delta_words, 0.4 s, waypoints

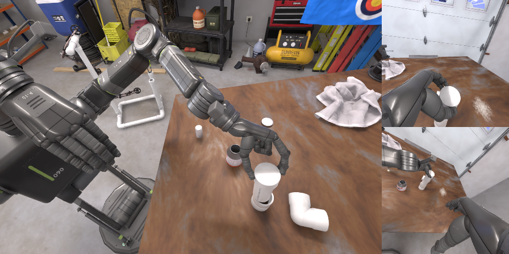R -229 275 198, 0 100 0, 87 0 -50, 96, tips 15 -12 123, 21 106 124, 4 106 125, -13 107 122, -28 104 102. L 133 414 186, 16 69 -70, -99 14 -9, 50, tips 19 -11 124, 24 -77 125, 6 -75 125, -10 -43 56, -22 -42 51. Camera 1590, -9 77 63, 99 12 0

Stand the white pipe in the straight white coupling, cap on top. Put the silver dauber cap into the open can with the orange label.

R left 1 away 1 tipaway 0 L right 5 down 6 near 2 tipright 1 close 15t502479498i499511498m500509497r500500500l500500500
